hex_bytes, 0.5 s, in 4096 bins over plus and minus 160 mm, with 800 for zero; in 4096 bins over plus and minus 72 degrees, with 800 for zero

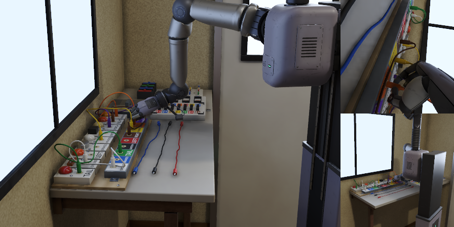R -137 504 1634, -67 65 36, -58 -15 -80, 1, tips 12 28 90, 15 45 93, 6 38 53, -8 37 47. Base. Camera 543, 0 28 96, 100 0 0

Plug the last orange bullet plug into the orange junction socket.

7C98277C784E7FE7B7FFF800800800800800800800800800800800800800800800
